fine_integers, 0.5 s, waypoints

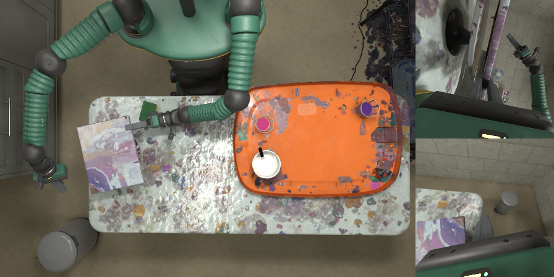R 705 -542 229, 60 -2 -80, 23 -95 20, 0. L 452 -295 127, 20 -98 0, 0 0 100, 15. Base. Camera 512 110 1483, -1 -4 -100, 1 100 -4
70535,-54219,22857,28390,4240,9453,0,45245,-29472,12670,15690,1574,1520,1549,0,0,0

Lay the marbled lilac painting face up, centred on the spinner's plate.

70532,-54221,22878,28385,4242,9455,14,45549,-29215,9849,15612,1599,1633,7,-2,-1,0
